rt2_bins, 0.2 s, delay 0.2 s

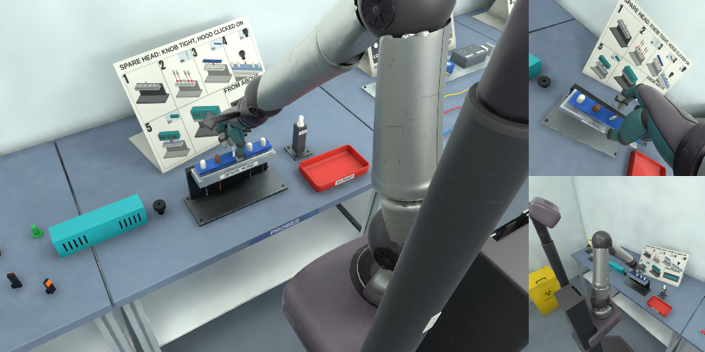R 500 81 1016, 0 1 -100, 100 2 0, 43, tips 15 18 124, 24 76 126, 6 76 125, -10 40 66, -21 39 60. Base. Camera -160 380 1657, 61 -35 -71, -49 -87 1

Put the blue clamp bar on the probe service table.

0 128 128 127 128 128 128 140 128 128 128 128 128 128 128 128 128 128 128 128 128 128 128 128 128 128
